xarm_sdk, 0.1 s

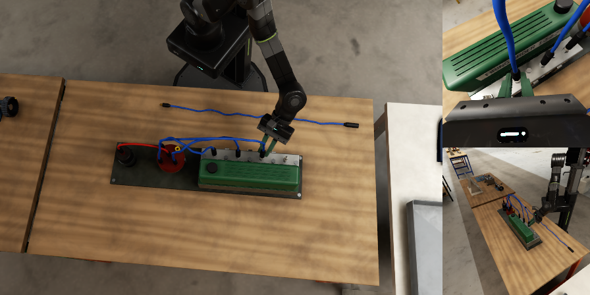R 358 488 135, 67 3 -75, 5 -100 0, 16. Base. Camera 759 653 1434, -24 -21 -95, -59 81 -4
arm.set_servo_cartesian([358.0, 488.1, 134.7, 179.6, -41.8, 2.9])
arm.set_gripper_position(127)
base.move(0.0, 0.0, 0.0)

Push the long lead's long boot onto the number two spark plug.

arm.set_servo_cartesian([358.3, 488.4, 117.3, 179.6, -41.5, 3.0])
arm.set_gripper_position(0)
base.move(-0.1, 0.0, 0.0)
